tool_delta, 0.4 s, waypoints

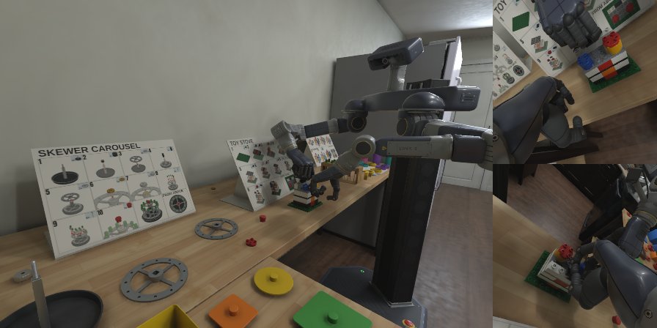R 242 274 939, 0 100 -1, 72 0 -69, 0, tips 17 40 104, 23 50 106, 6 43 69, -10 40 61, -21 40 55. L 280 296 788, 0 100 1, 82 0 -57, 14, tips 18 -27 106, 17 -67 108, 7 -43 74, -10 -40 66, -22 -39 60. Base. Camera 373, 1 21 98, 100 -2 0

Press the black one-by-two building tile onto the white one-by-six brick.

R500499501500501500501t501507498i497495498m500500495r500501495l500501497 L499500500500500500499t500500500i500500500m500500500r500500499l500500500 B500500500
